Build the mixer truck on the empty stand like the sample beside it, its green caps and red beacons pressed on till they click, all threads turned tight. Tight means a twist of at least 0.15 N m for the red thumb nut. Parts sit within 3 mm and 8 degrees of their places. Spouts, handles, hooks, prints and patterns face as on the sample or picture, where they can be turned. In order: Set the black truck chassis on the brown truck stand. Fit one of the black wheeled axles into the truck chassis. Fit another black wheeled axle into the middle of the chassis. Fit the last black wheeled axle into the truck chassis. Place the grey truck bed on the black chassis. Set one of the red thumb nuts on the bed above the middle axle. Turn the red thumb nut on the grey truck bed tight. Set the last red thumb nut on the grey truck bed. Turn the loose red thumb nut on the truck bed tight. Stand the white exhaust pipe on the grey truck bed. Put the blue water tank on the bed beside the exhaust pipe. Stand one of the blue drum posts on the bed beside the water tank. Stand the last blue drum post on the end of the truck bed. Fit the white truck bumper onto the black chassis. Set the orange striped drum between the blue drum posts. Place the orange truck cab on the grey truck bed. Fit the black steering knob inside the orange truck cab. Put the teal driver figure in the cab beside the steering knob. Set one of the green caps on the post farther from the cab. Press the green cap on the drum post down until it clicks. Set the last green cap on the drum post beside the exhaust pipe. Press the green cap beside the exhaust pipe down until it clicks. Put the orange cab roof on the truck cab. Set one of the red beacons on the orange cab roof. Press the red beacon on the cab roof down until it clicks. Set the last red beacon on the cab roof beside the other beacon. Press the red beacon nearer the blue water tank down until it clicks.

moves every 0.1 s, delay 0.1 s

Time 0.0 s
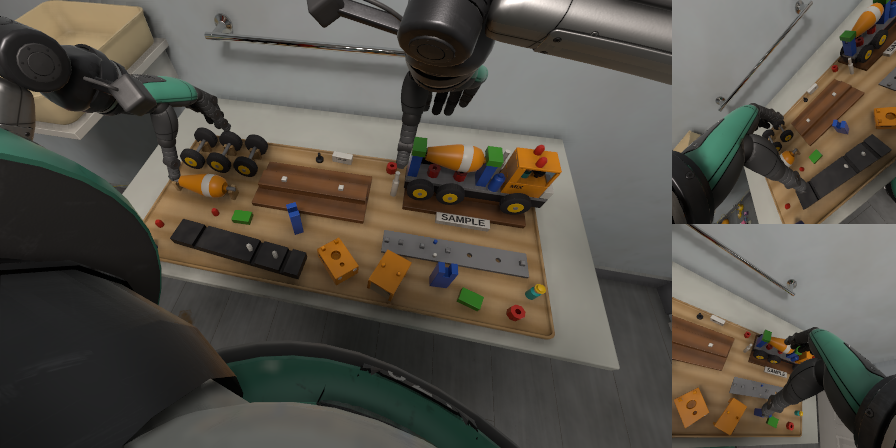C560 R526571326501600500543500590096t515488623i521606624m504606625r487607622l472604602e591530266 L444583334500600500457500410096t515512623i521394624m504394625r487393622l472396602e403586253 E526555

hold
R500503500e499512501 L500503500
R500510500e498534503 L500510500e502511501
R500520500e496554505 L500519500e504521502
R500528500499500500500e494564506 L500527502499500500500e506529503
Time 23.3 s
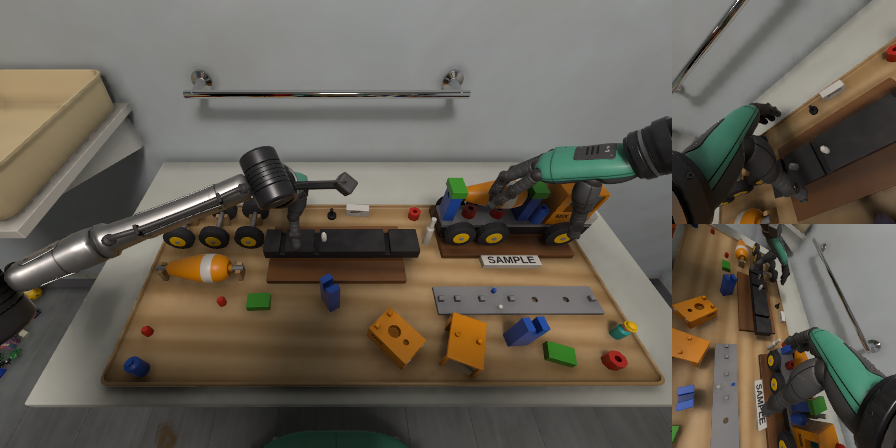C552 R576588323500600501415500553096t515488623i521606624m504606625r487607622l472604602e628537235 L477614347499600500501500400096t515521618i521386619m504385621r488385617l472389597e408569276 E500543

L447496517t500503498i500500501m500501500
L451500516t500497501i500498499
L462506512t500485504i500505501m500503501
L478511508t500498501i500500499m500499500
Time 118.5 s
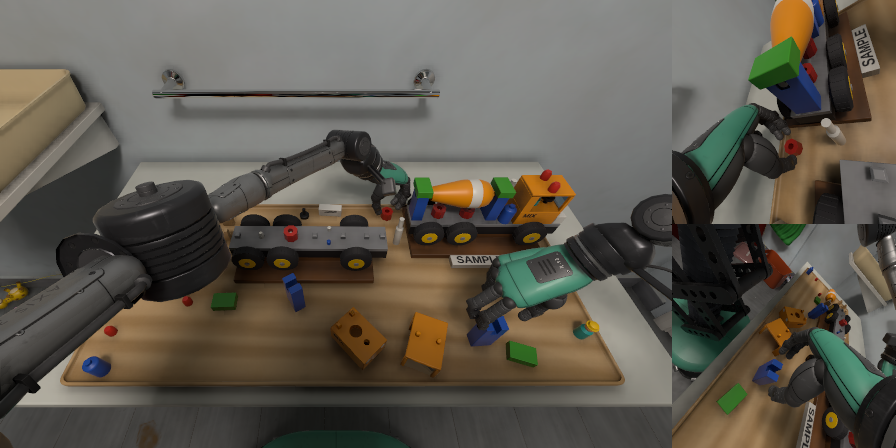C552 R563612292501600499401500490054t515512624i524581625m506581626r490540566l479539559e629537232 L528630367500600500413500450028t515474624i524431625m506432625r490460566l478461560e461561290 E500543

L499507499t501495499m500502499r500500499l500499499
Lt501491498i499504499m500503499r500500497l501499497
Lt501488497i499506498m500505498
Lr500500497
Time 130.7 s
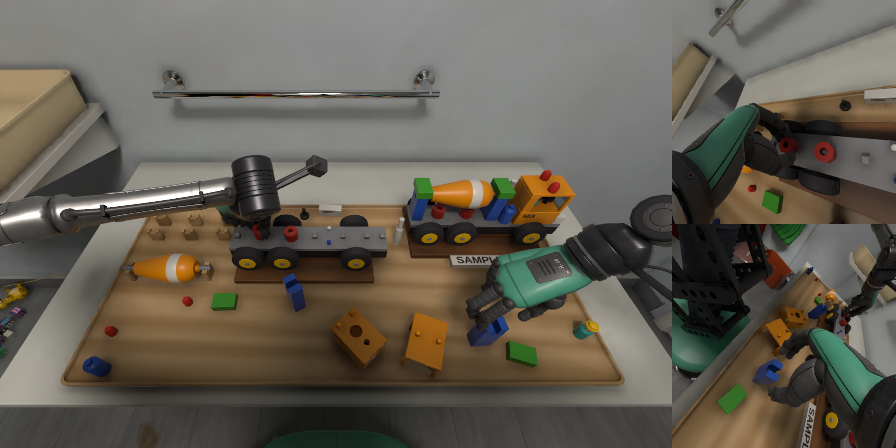C552 R563612292501600499401500490054t515512624i524581625m506581626r490540566l479539559e629537233 L461614339499600500560500420021t515471624i524436625m506435625r490460564l478460558e402553280 E500543

L500500500500504500500r500500497l501499498
L499500500500516500500i499506499l500500498
L499500500500530499500r500500497l500500498
L499500500499545499500
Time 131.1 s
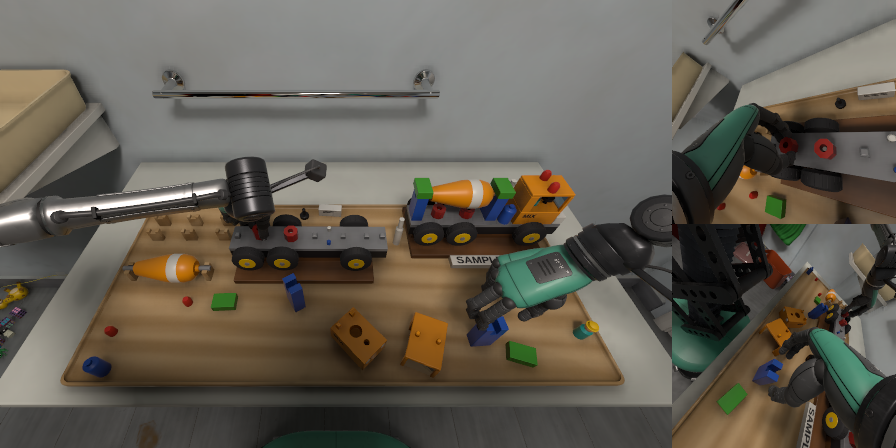C552 R563612292500600499401500490054t515512624i524581625m506581626r490540566l479539559e629537232 L461614339499600500542500409020t515471624i524437625m506435625r490460560l479460555e398552277 E500543

L499500500499554500500t501488497r500499497l500499498e469484473
L500501500499558500500
L500501500499557499500e481480482
L500501500499550498500t499488497r499499498l500499498
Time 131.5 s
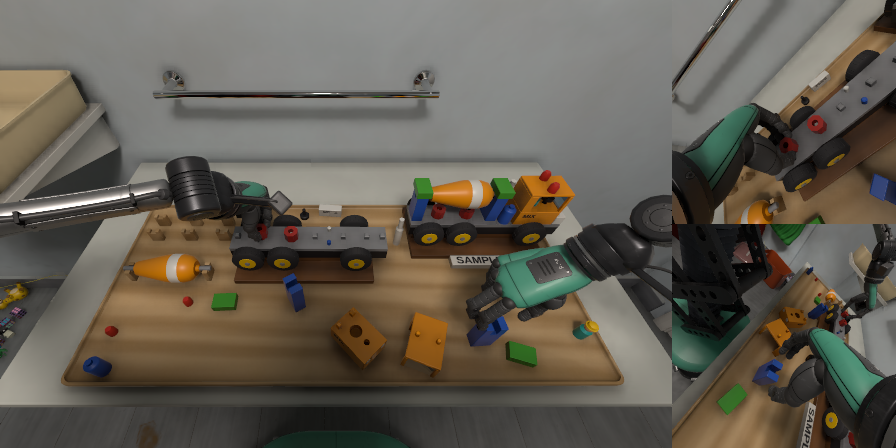C552 R563612292501600499401500490054t515512624i524581625m506581626r490540566l479539559e629537233 L461614339498600499477498403020t516471624i524437625m506436625r490459558l479459553e389547269 E500543

L499501500500544498500
L500501500500541499500
L500501501500540499500t500489497m500504499r500498499
L500501501499539499500
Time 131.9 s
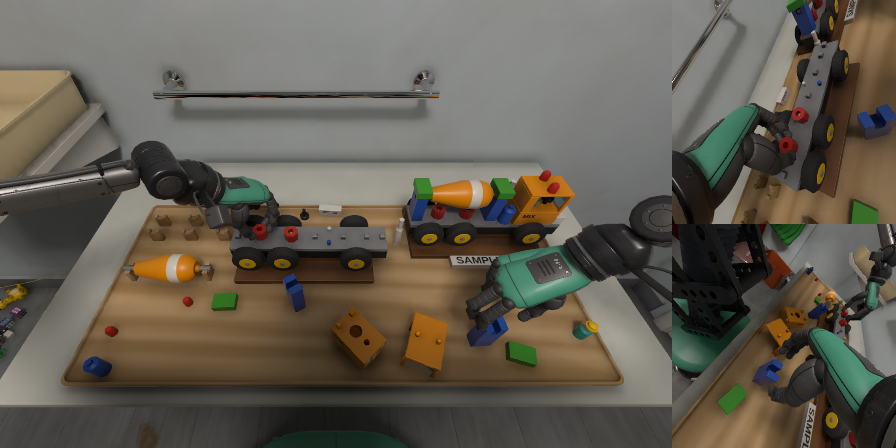C552 R563612292501600499401500490054t515512624i524581625m506581626r490540566l479539559e629537233 L461614339498600500425498433020t516471624i524437625m506436625r490458556l478458551e386543267 E500543

L500501501499541499500t499489497i499504499e512505514
L501501501499547499500t498490497m500503499
L501501501499554499500
L501501500499558499500t498491498e537510532
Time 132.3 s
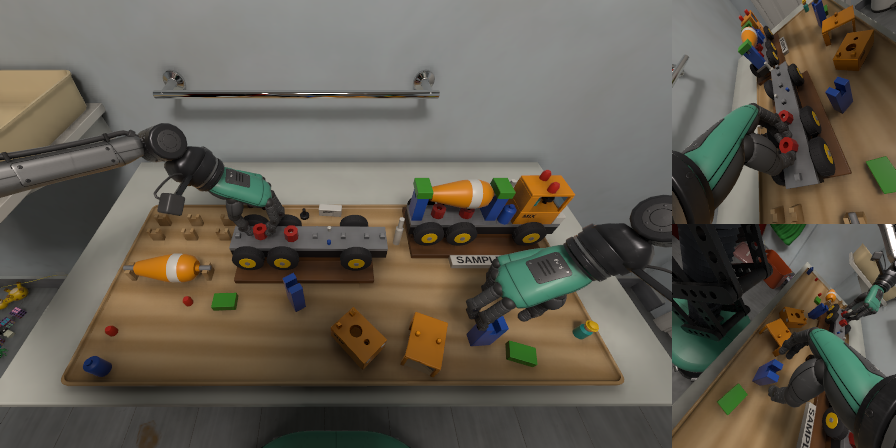C552 R563612292501600499401500490054t515512624i524581625m506581626r490540566l479539559e629537233 L461614339498600500400498497020t516471624i523436625m506435625r490457556l478458551e394546275 E500543

L502501500499560499500t498489497
L502500500499560500500i500505498m500504499
L502500500499560500500t498488497e553501532
L502500500499560500500
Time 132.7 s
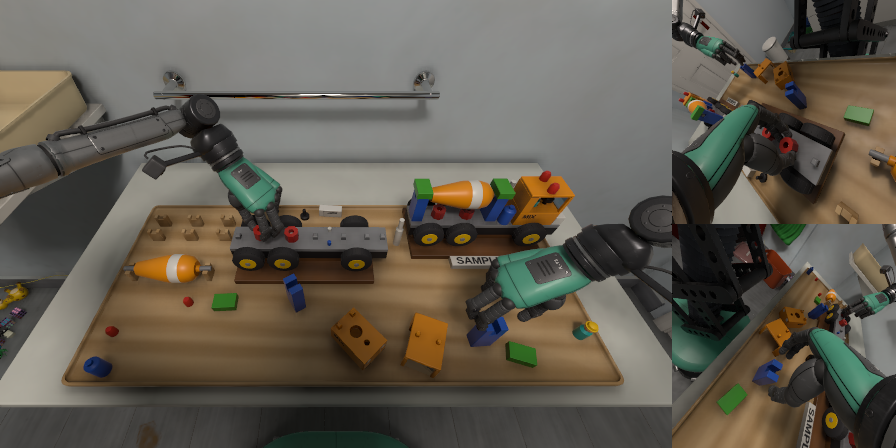C552 R563612292501600499401501490054t515512624i524581625m506581626r490540566l479539559e629537233 L461615339500600501430499571020t516471624i524437625m506436625r490457556l478458551e412548288 E500543

L502500499499560500500t498491498i499504499m500503499
L502500499499560501500t499497500i499502500m500501500e546495515
L501500498499559501500t500501500i499500500m500499500
L501500498499550501500t500502500i500499500
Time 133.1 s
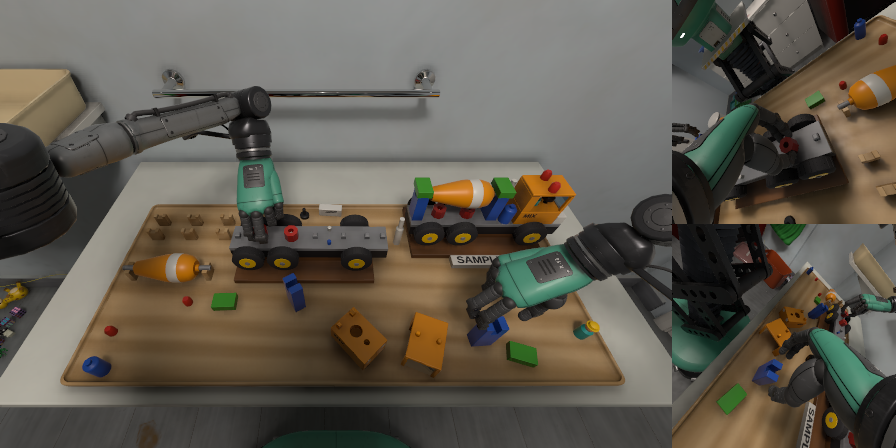C552 R563612292501600499401500490054t515512624i524581625m506581626r490540566l479539559e629537232 L462614339500600501504499600021t517472625i524436625m506435625r490457556l478458551e429546294 E500543

L501500499499537501500t499502500i500498500m500498500
L500500499499521501500t499502500i500498500m500497500
Lt499503500i500496500m500496500
hold
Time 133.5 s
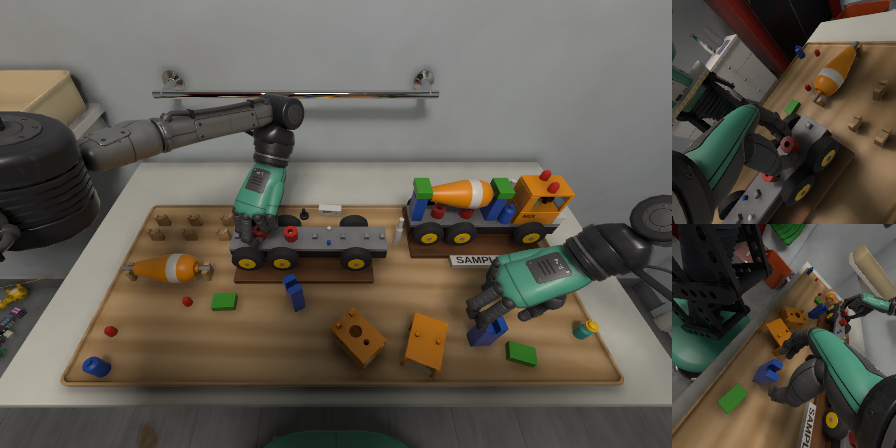C552 R563612292501600499401500490054t515512624i524581625m506581626r490540566l479539559e629537233 L462615338500600499538501593026t516474625i524434625m506433625r490457556l478458551e432545295 E500543

Lr500501502l500501501
Lr500504503l500500503
L500499500501493501500i500499500r500501505l500501503
L500499501501481501500r500501504l501502506e498500500
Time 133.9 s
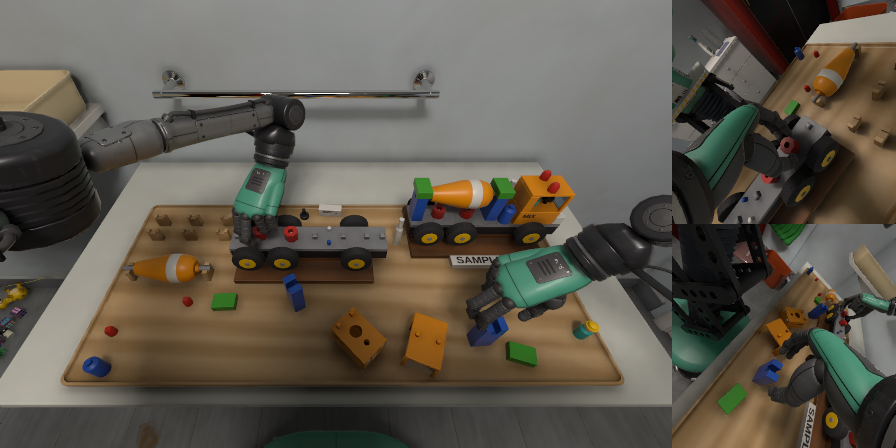C552 R563612292501600499401500490054t515512624i524581625m506581626r490540566l479539559e629537232 L462615338499600500535501594031t516477625i524430625m506430625r490460559l478459554e432546295 E500543

L499499501501467500500t499500500r500500507
L499499501500454500500m500499500r500501505l500500503
L499500500500446500500r500500504l500500502e471505492
L499499500501443500500
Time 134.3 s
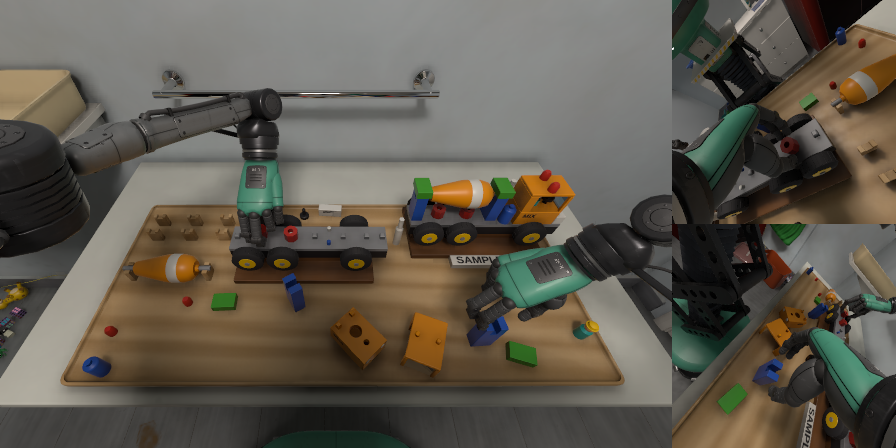C552 R563612292500600499401500490054t515512624i524581625m506581626r490540566l479539559e629537232 L462614339499600500488500599032t515477625i524430625m506430625r490460565l478460558e428547294 E500543

L499498500501443500500r500500501
L500498500501443500500l501500501e450501477
L500499500501443500500
L500499500501443500500
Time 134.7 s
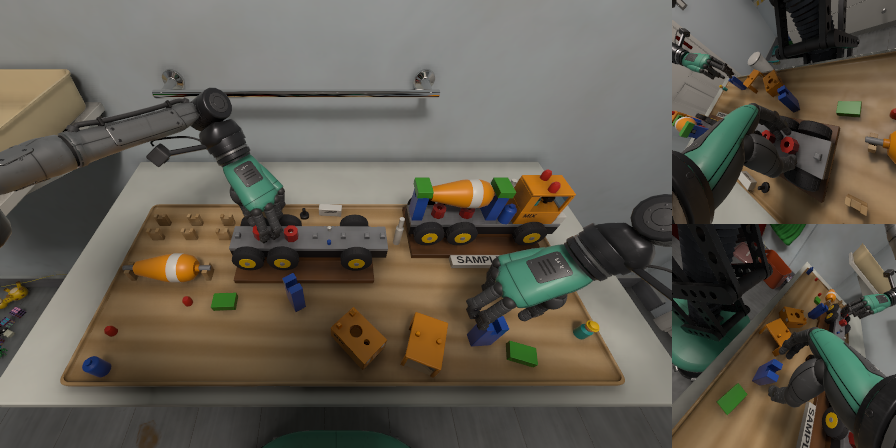C552 R563612292500600499401500490054t515512624i524581625m506581626r490540566l479539559e629537232 L461614339498600500415498553032t515477625i524430625m506429625r490460566l479461560e407547285 E500543

L499499499501443499500e454494466
L499499499501443500500
L500499499501446500500
L500500499501452500500
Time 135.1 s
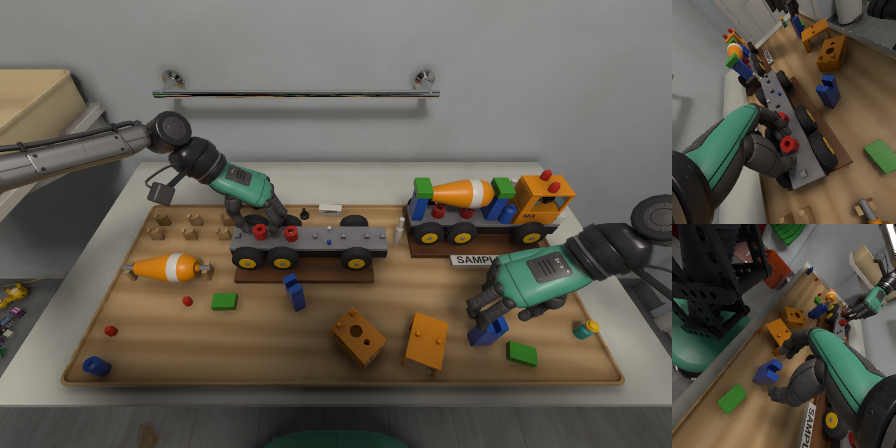C552 R563612292501600499401500490054t515512624i524581625m506581626r490540566l479539559e629537232 L461614339498600499401497487032t515477625i524430625m506429625r490460566l479461560e394545275 E500543

L500499499502457500500e484484484
L500500499501460500500
L501499499501462499500e493501490
L501499499501462500500e496517491
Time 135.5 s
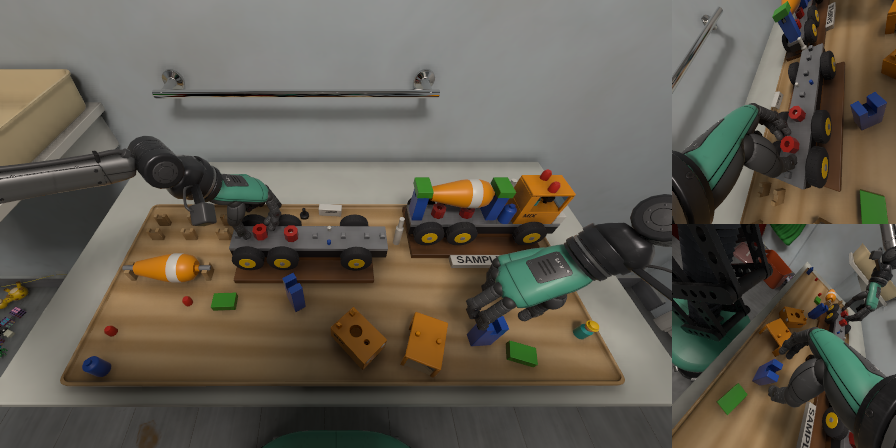C552 R563612292501600499401500490054t515512624i524581625m506581626r490540566l479539559e629537232 L461614339498600499425498434032t515477625i524430625m506429625r490460566l479461560e387540268 E500543

L500500499501457500500e500528493
L500500501501450500500
L500500501501445500500
L500499501501443501500
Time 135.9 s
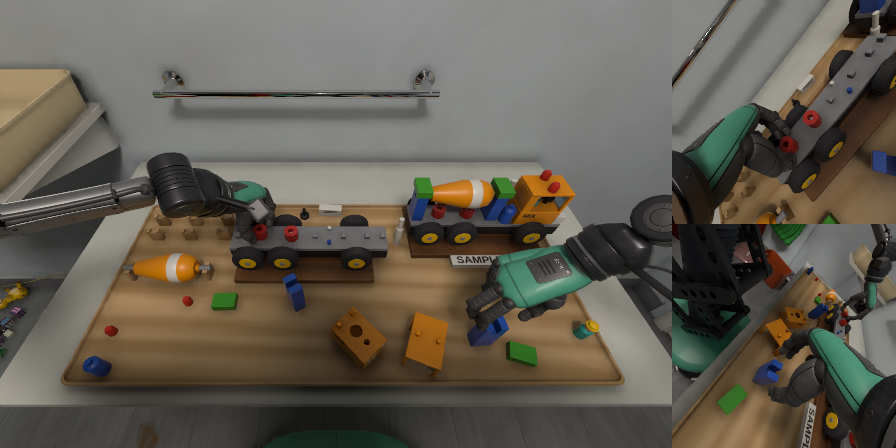C552 R563612292501600499401500490054t515512624i524581625m506581626r490540566l479539559e629537233 L461614339500600499486499401032t515477625i524430625m506429625r490460566l479461560e389550267 E500543

L500500500501443501500
L500501500501443501500t500498500i500501500e538518530
L500501500500449501500t500494500i500505500m500505500
L500500500500459502500
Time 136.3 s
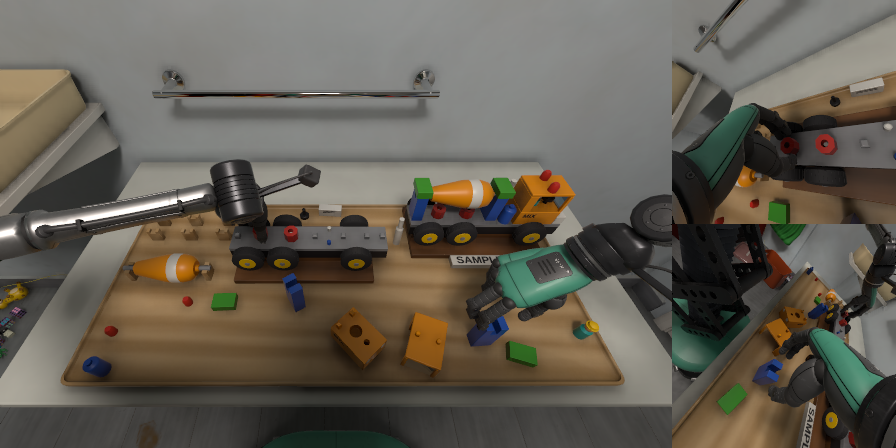C552 R563612292501600499401500490054t515512624i524581625m506581626r490540566l479539559e629537232 L461615339500600500552500415031t515476625i524430625m506429625r490460566l479461560e397556275 E500543

L500500499499474502500t500498500i500505500
L500500499499488501500t501497499i499501500m501500500
Lt501493498i499502499m500501499r500500499l500500499
Lt501490498i499503499m500502499r500500497l500500497
